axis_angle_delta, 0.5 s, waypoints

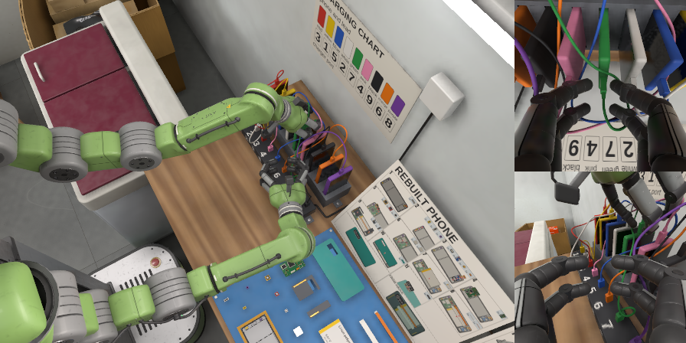R 650 -33 162, 39 89 -25, 92 -40 0, 24, tips 19 -20 131, 18 20 131, -18 20 130, -18 -20 131. L 772 28 194, 62 -1 -78, 0 100 -1, 21, tips 18 19 147, 18 -17 147, -18 -21 147, -18 20 147. Base. Camera 366 -433 1172, 19 37 -91, 87 -49 -2

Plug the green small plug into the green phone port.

right position: 0.0 0.0 0.0; thumb: 0.0 -0.1 0.0; index: 0.0 0.1 0.0; middle: 0.0 0.0 0.0; ring: 0.0 0.0 0.0
left position: -2.2 0.0 -0.4; rotation: 0.07 1.00 0.00 4.3; gripper: 0.0; thumb: 0.0 -0.3 -0.1; index: 0.0 0.1 0.0; middle: 0.0 0.4 0.0; ring: 0.0 -0.3 0.0
base: 0.0 0.0 0.0
